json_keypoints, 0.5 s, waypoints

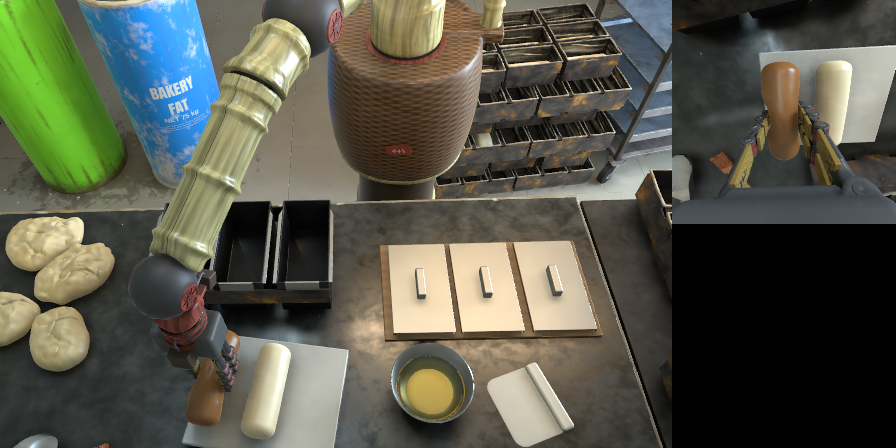R 808 -283 78, 0 0 -100, 5 100 0, 43. Camera 1139 -6 946, -60 -10 -80, -11 99 -4
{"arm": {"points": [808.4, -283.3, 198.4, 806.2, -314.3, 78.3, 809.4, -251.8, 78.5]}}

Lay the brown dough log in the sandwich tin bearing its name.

{"arm": {"points": [762.7, -283.6, 312.1, 761.3, -308.9, 191.9, 763.0, -256.4, 192.3]}}
